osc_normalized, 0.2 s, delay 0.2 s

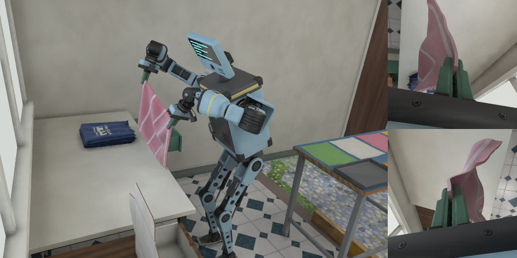R 489 -213 1272, 38 10 -92, -90 -17 -39, 3. L 475 174 1153, 37 -34 -86, 93 17 34, 3. Base. Camera 1002 1477 1769, -41 -82 -40, -90 43 6

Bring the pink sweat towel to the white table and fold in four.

[-0.044, -0.001, -0.125, 0.014, 0.025, -0.088, 0.99, -0.004, 0.077, 0.085, 0.163, 0.015, -0.016, 1.00, 0.000, 0.000, 0.000]
